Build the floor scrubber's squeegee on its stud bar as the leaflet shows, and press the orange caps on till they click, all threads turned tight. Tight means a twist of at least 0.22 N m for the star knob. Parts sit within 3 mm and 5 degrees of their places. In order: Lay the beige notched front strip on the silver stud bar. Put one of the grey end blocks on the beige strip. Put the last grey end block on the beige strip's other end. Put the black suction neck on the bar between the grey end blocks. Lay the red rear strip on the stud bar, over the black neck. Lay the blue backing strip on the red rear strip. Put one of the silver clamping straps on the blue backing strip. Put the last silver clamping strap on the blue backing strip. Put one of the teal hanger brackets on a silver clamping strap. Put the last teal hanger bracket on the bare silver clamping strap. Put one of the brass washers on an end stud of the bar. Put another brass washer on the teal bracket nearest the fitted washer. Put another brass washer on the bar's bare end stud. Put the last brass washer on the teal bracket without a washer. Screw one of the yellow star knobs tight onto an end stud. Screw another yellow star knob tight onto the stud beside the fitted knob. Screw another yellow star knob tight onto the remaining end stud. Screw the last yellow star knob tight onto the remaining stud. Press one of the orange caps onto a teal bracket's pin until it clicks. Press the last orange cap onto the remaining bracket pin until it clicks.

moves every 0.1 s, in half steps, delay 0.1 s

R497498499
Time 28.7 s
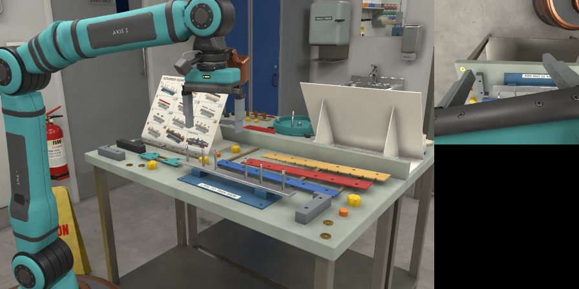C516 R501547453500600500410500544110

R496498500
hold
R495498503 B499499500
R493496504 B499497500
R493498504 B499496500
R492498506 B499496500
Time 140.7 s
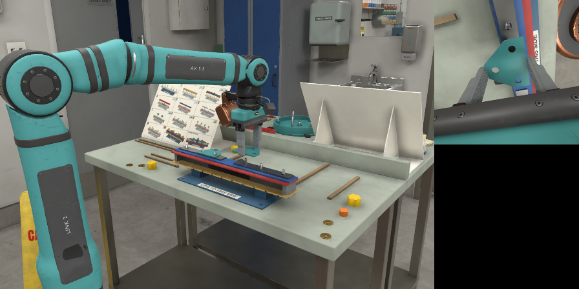C516 R526582517500600501434500425063

hold
R502502496
hold
hold
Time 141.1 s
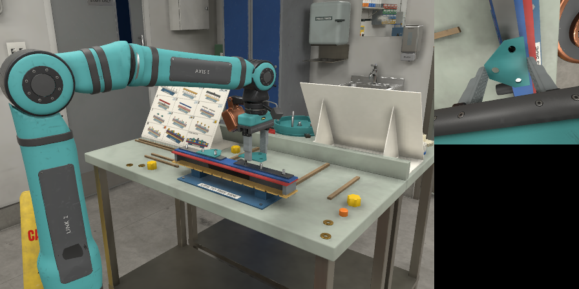C516 R529584514500600500434500425063

hold
R499504498
R499510498
R499516498
R497520500
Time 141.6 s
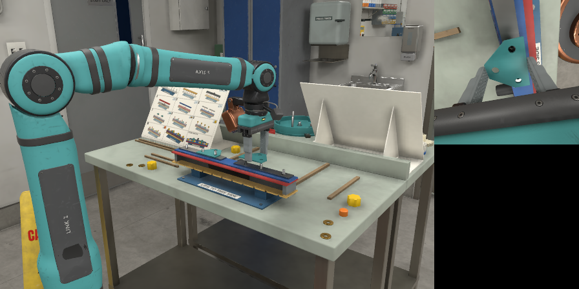C516 R530585514500600500434500425063

R497522500
R497522500
R499516498
hold
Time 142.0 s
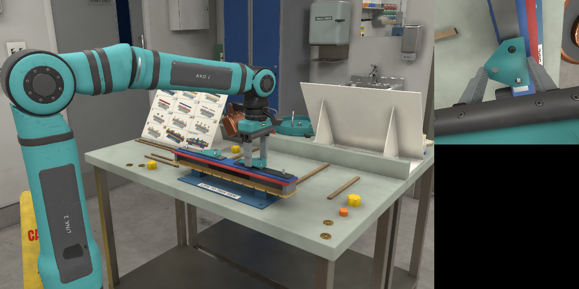C516 R529589514500600500434500425063

hold
hold
R499498498500500500510
hold
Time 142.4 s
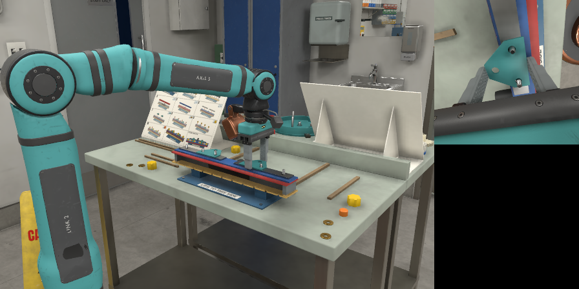C516 R530590514500600500434500425063

hold
R496498498
hold
hold
hold
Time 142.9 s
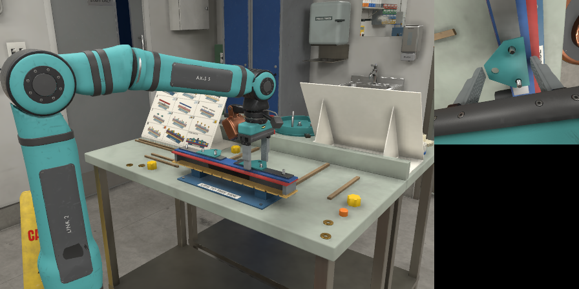C516 R529590514500600500434500425073

hold
R500478497
R506458489500506500468
R531446462500524500500
R558452430500544500500
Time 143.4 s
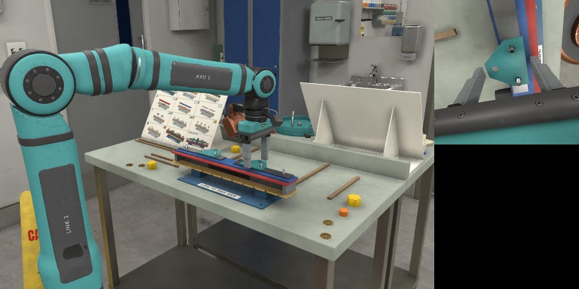C516 R530588514500600500434500425067

R583468401500560500500
R597482385500570500500
R602492376498576499500
R606498373498578499500
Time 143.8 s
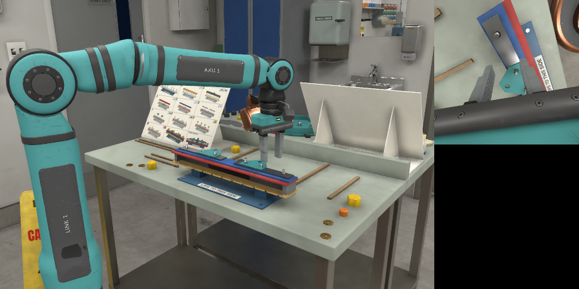C516 R541582501500600501415500447041

R604506373498578499500
R602518375498576499500
R595546385498570500500
R581576399498560498500
